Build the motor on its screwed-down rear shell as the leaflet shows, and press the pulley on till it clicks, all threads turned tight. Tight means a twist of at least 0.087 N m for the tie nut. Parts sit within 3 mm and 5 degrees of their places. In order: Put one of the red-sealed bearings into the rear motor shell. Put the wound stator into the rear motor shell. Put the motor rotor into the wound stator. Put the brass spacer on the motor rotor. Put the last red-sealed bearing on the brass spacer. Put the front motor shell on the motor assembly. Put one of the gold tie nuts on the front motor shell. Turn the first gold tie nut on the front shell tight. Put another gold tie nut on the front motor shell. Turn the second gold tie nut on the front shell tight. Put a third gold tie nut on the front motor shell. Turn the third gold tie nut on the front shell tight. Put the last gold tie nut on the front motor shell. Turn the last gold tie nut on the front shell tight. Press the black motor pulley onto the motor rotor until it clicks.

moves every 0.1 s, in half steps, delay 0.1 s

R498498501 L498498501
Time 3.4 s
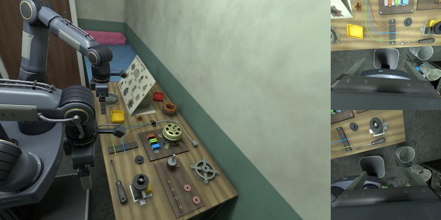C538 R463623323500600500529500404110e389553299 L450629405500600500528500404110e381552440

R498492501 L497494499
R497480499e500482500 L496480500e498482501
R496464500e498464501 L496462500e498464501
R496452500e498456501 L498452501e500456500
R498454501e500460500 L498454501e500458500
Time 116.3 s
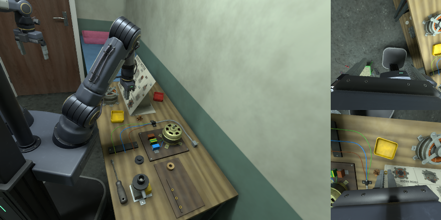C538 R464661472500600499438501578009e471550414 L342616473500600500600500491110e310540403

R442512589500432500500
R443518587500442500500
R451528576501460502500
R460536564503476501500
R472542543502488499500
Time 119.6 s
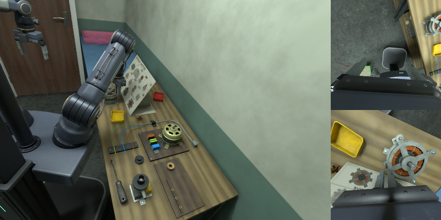C538 R445677501500600500430500572009e461568444 L342616473500600500600500491110e310540403

R501504497500612500500
R499504498500612500500
R499504498499610498500
R499504498499610498500
R499504498502612499500
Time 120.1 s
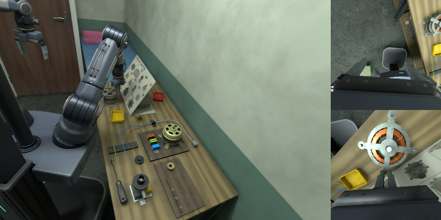C538 R445677501500600500528500596009e452565445 L342616473500600500600500491110e310540403

R499504498502612499500
R499504498502614499500e451498507
R497504499500612500500
R497504499500614500500
R497504499502610499500
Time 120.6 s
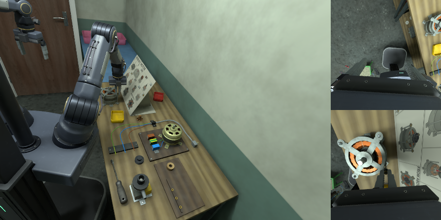C538 R445677501500600500597500524009e441563446 L342616473500600500600500491110e310540403

R497502499502612499500
R497502499500614500500
R497502499500612500500
R497502499502612499500e448514506
R497502499502612499500
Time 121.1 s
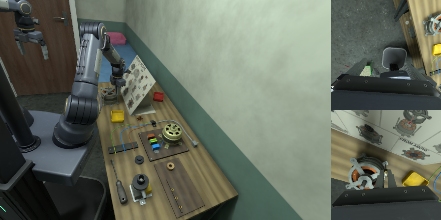C538 R445677501500600500570500428009e430564446 L342616473500600500600500491110e310540403

R497502499500614500500
R497502499500612500500
R497502499502614499500
R497502499502612499500
R497502499500612500500
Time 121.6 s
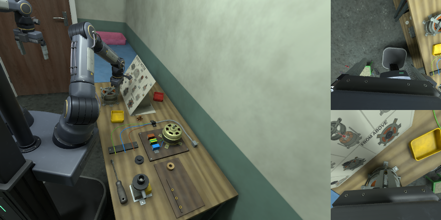C538 R445677501500600500473500404009e418568447 L342616473500600500600500491110e310541403

R497502499500606500500e457528508
R497502499500566500500
R496502497500524500500
hold
hold
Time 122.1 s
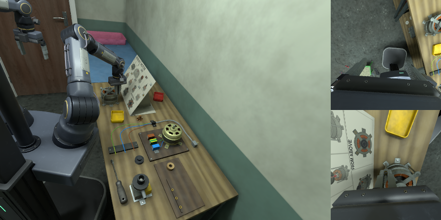C538 R445677502501600500417500445009e410572448 L342616473500600500600500491110e310540403

R496502497501500502510
R496502497501500502508
hold
hold
hold
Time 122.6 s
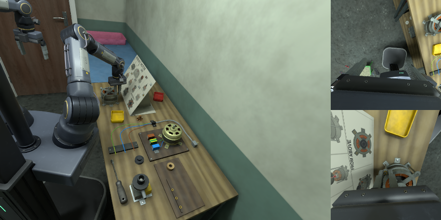C538 R445677501500600500417500445017e410572448 L342616473500600500600500491110e310540403

hold
R502498499500494500500
R502498499500456500500
R501498497500416500500
R501498497500396500500
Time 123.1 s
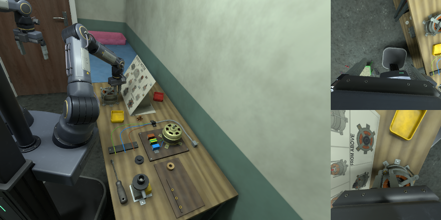C538 R445677502500600500431500428017e411572448 L342616473500600500600500491110e310540403

R502500499500394500500
R502500499501392502500
R501498497498394501500
R501498497500394500500e536490498
R499498498500394500500
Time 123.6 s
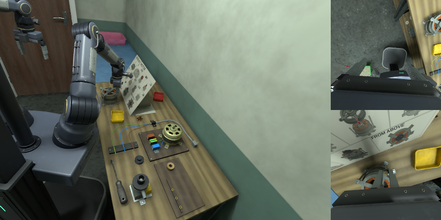C538 R445677502500600500525500403017e423566447 L342616473500600500600500491110e310540403

R501498497500396500500
R502498499498392501500
R502500499498392501500
R501500497500394500500
R501498497501394502500
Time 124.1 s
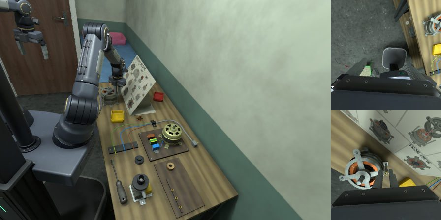C538 R445678502500600500595500469017e434564447 L342616473500600500600500491110e310540403

R501498497500392500500
R502498499500394500500
R501500497498396501500
R502500499500396500500e531506499
R501498497500396500500
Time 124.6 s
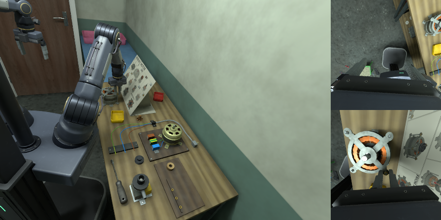C538 R445678501500600500577500564017e445564445 L342616473500600500600500491110e310540403

R500498496500396500500
R501500497500394500500
R502500499498394501500
R500498500498394501500
R499498498500396500500
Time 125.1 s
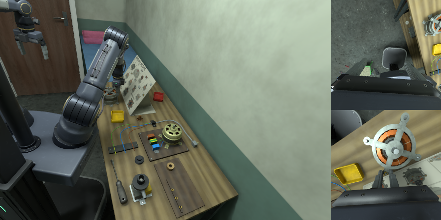C538 R445678501500600500486500599017e455566445 L342616473500600500600500491110e310541403

R501498497500396500500
R501500497500394500500
R501500497500402500500
R501500497500440500500
hold
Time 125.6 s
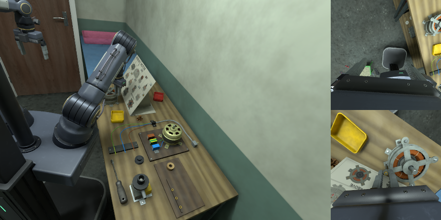C538 R445678501501600500412501548017e464569444 L342616473500600500600500491110e310541403

R499498498501498502500
hold
R500498500500500500500
hold
hold
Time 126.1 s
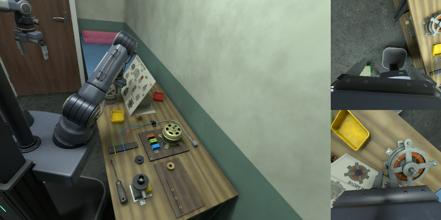C538 R445678501500600500411500545017e465569444 L342616473500600500600500491110e310541403

R501498497500500500483
hold
hold
R499500498
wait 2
R501500497500508500500
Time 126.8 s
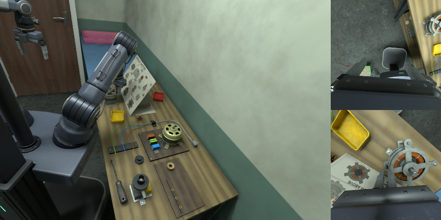C538 R445677501500600500411500545009e465569444 L342616473500600500600500491110e310541403

R501500497500546500500
R499500498500588500500e468486504
R499500498500608500500
R499500498500612500500
R499500498500610500500
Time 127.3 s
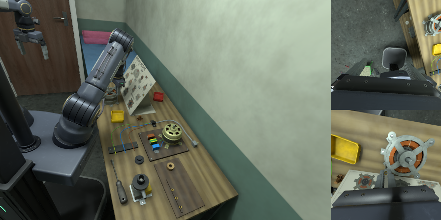C538 R445678501500600500447500585009e460567444 L342616473500600500600500491110e310540403

R499500498499610498500
R499500498501610497500
R497498499502610499500
R497498499502612499500
R497498499500612500500
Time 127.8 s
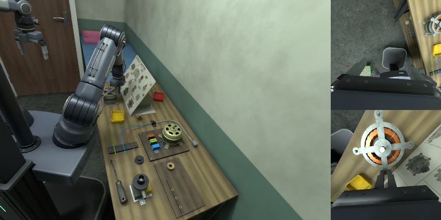C538 R445678501500600500547500588009e450565445 L342616473500600500600500491110e310540403

R497498499500612500500e455498505
R497498499502610499500
R497498499502610499500
R498498501502610499500
R498498501502612499500
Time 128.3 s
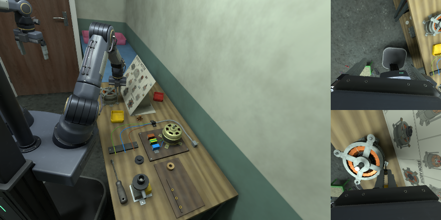C538 R445678501500600500600500504009e439564446 L342616473500600500600500491110e310540403

R498498501502610499500
R498498501502610499500
R498498501502610499500e450510505
R499498498502608499500
R499498498502610499500
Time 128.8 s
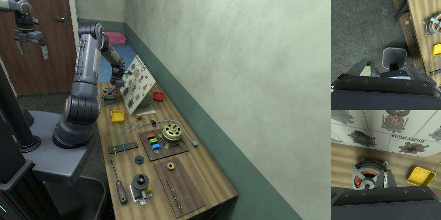C538 R445678501500600500553500415009e427565447 L342616473500600500600500491110e310540403

R499498498500610500500
R499498498500608500500
R499498498500608500500
R499498498500602500500
R498498497500564500500
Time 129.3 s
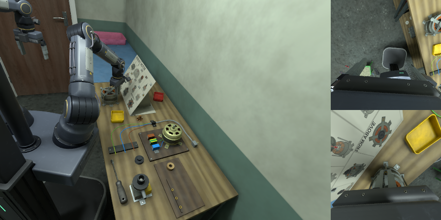C538 R445678501500600500453500412009e416569448 L342616473500600500600500491110e310540403

R498498497500524500500
hold
hold
R498498497500498500510
R498498497500498500508
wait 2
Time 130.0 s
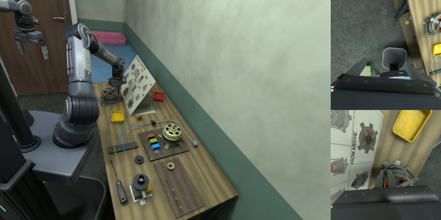C538 R445678501500600500429500429009e413571448 L342616473500600500600500491110e310540403

hold
hold
R502500499500492500500
R502500499500456500500e510498501
R501498497500416500500
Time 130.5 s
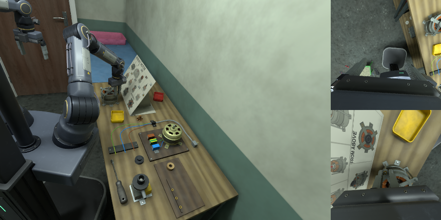C538 R445678501500600500431500427017e413571448 L342616473500600500600500491110e310540403

R501498497500398500500
R502498499500392500500
R502498499500392500500
R501498497500394500500
R501498497498396501500
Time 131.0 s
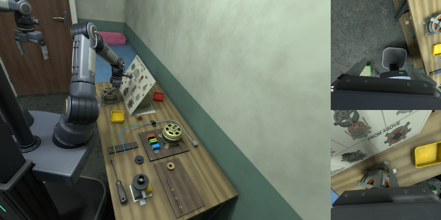C538 R445678502500600500516500401017e422567447 L342616473500600500600500491110e310540403

R502498499498396501500
R502500499500394500500
R501500497501394502500
R500498496500396500500e536496498
R501498497500394500500
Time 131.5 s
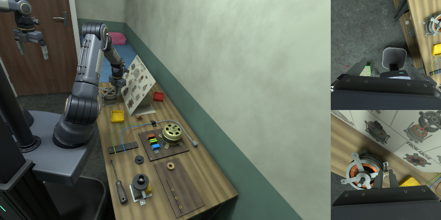C538 R445678501500600500592500460017e434564446 L342616473500600500600500491110e310540403

R499498498498396501500
R502498499498394501500
R502500499500394500500
R502500499501396502500
R501498497500394500500
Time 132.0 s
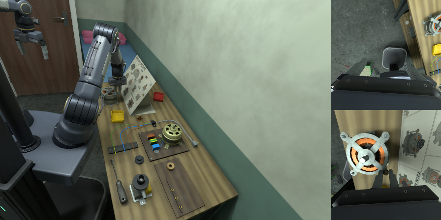C538 R445678501500600500582500557017e445564446 L342616473500600500600500491110e310540403

R501498497500396500500
R499498498500394500500e529508498
R501498497500396500500
R501498497500394500500
R502498499498394501500
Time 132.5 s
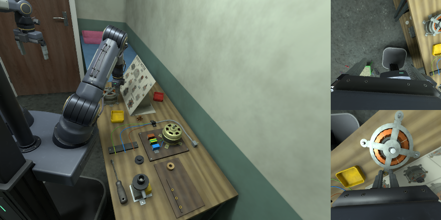C538 R445678501500600500496500600017e455566445 L342616473500600500600500491110e310540403

R500500500498392501500
R499500498500396500500
R501500497500394500500
R501498497500402500500
R501498497500436500500
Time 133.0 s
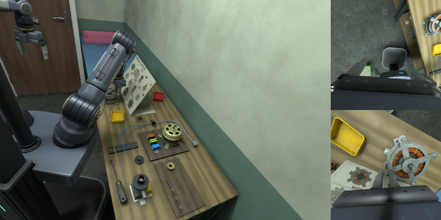C538 R445678501501600500414501551017e464569444 L342616473500600500600500491110e310540403

hold
hold
hold
R499498498501500502483
hold
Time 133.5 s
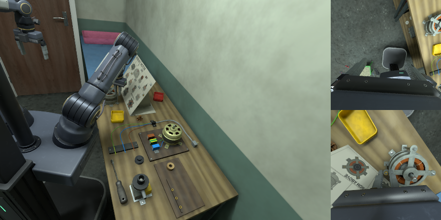C538 R445678501501600500403500525017e466570444 L342616473500600500600500491110e310540403

hold
hold
hold
hold
R502500499500526500500
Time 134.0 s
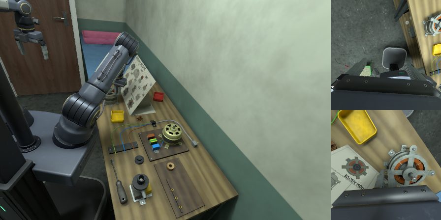C538 R445677501500600500403500525009e467570444 L342616473500600500600500491110e310540403

R500500500500570500500
R500500500500600500500
R500500500501608497500e460486506
R500500500501610497500
R499500498502610499500
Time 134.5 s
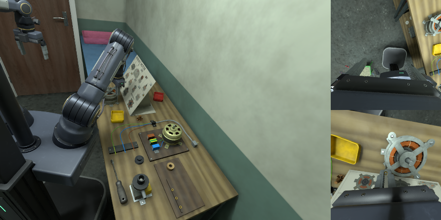C538 R445678501500600500447500585009e461568444 L342616473500600500600500491110e310540403

R499500498500610500500
R499498498500610500500
R499498498502612499500
R499498498502612499500e455492505
R499498498500608500500
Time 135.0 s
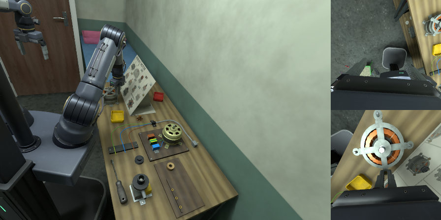C538 R445678501500600500548500588009e451565445 L342616473500600500600500491110e310540403

R499498498500608500500
R499498498500610500500
R499498498502612499500
R499498498502612499500
R499498498500610500500
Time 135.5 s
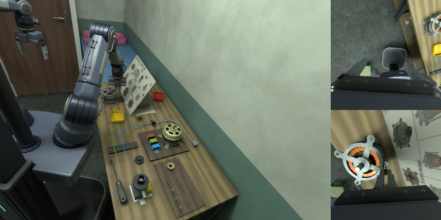C538 R445678501500600500600500503009e440564446 L342616473500600500600500491110e310540403

R499498498500610500500e451506507
R497498499500610500500
R497498499500610500500
R497498499500610500500
R497498499500610500500
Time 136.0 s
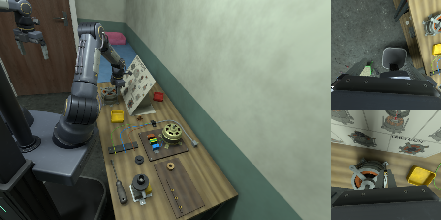C538 R445678501500600500553500415009e428565447 L342616473500600500600500491110e310540403

R496498497502610499500
R496498497501612497500
R496498497500610500500
R496498497500610500500
R496498497500610500500e455528505
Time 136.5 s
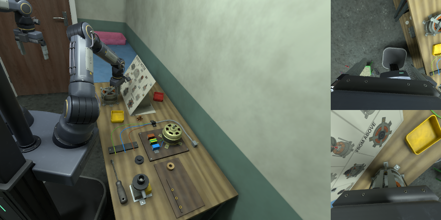C538 R445678501500600500453500412009e417569448 L342616473500600500600500491110e310540403

R496498497500586500500
R496498497500540500500
hold
hold
R496498497500498500510
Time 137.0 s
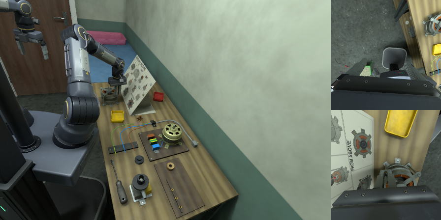C538 R445678501501600500416501445009e410573448 L342616473500600500600500491110e310541403

R496498497501498502508
hold
R496498497498498501500
R501500497497490499500
R503500498500454500500
R503500496501416502500
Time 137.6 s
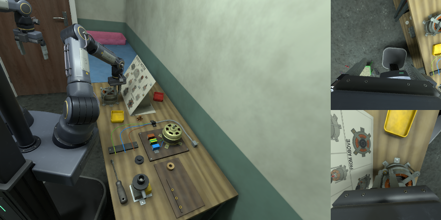C538 R445678501500600500418500443017e410573448 L342616473500600500600500491110e310541403

R503498496500398500500
R501498497500394500500
R500498500500394500500
R502498499500396500500
R502498499500392500500e537490500
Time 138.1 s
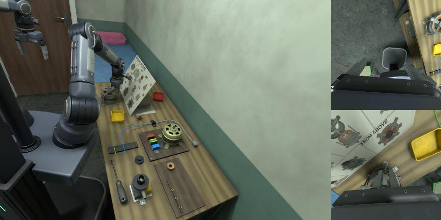C538 R445678501500600500494500400017e420567447 L342616473500600500600500491110e310541403

R501498497498394501500
R501498497498396501500
R501500497500394500500
R501500497500394500500
R501498497498396501500
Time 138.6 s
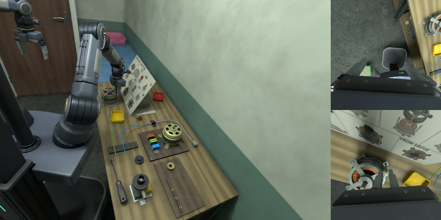C538 R445678501501600500582500443017e432564447 L342616473500600500600500491110e310540403

R502498499498396501500
R502498499501394502500
R501498497501396502500
R501500497500396500500
R499500498500396500500e530506500
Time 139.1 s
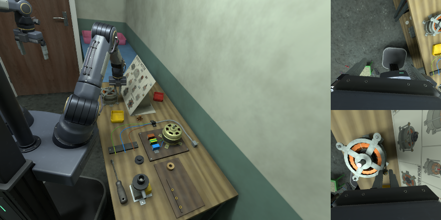C538 R445678501500600500592500539017e444564446 L342616473500600500600500491110e310540403

R499498498500394500500
R501498497500392500500
R502498499500392500500
R502498499500396500500
R501498497500396500500
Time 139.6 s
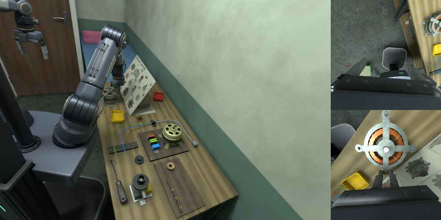C538 R445678501500600500516500599017e453565445 L342616473500600500600500491110e310540403

R501500497498394501500
R499500498498394501500
R499500498500394500500
R501498497500400500500
R501498497500438500500
